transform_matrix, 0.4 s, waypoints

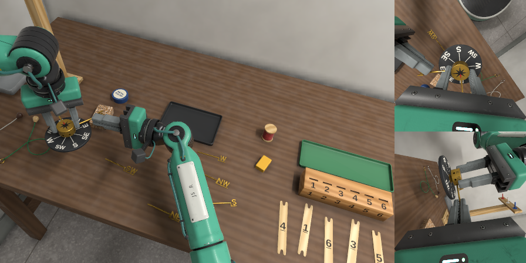R 545 188 188, -13 99 -3, 6 3 100, 3. L 490 240 204, -1 0 -100, -68 73 1, 40. Camera 168 -187 782, 59 18 -78, 37 -92 7
right matrix: -0.989 0.060 -0.132 0.545 -0.130 0.034 0.991 0.188 0.064 0.998 -0.025 0.188; gripper: 0.003
left matrix: -0.735 -0.678 -0.011 0.490 -0.678 0.735 0.003 0.240 0.006 0.010 -1.000 0.204; gripper: 0.040

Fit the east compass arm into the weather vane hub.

right matrix: -0.987 0.067 -0.144 0.548 -0.142 0.028 0.989 0.187 0.070 0.997 -0.018 0.188; gripper: 0.004
left matrix: -0.733 -0.680 -0.003 0.492 -0.680 0.733 -0.001 0.239 0.002 0.001 -1.000 0.205; gripper: 0.000
